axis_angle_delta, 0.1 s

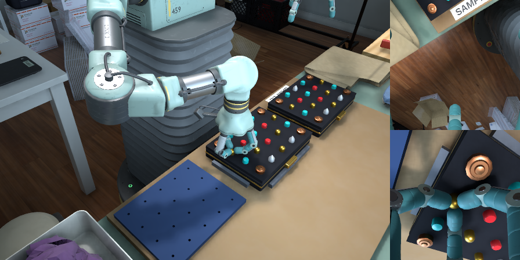R 443 -170 69, 1 1 -100, -1 100 1, 10, tips 0 -13 130, 11 6 131, -12 6 131. L 342 296 304, 0 0 -100, 0 -100 0, 142, tips 0 82 147, 71 -41 147, -71 -41 147. Base. Camera 796 -679 661, -53 55 -64, 72 70 1

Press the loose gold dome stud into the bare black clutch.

right position: 0.0 -0.1 1.6; rotation: -0.32 0.95 -0.02 0.7; gripper: 1.3; thumb: 0.0 -0.2 0.0; index: 0.1 0.2 0.0; middle: -0.2 0.2 0.0
left position: 0.2 0.0 0.0; rotation: 0.90 0.44 -0.02 0.1
base: 0.0 0.0 0.0
